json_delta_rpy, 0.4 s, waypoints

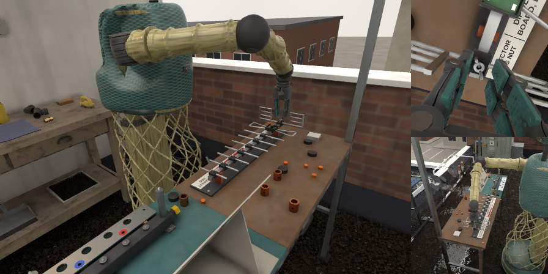R 601 256 123, 0 0 -100, -99 15 0, 29. Base. Camera 888 -1019 616, -46 77 -44, 87 49 -5

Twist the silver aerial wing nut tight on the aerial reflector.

{"arm": {"position": {"x": 0.3, "y": -0.5, "z": -19.1}}}
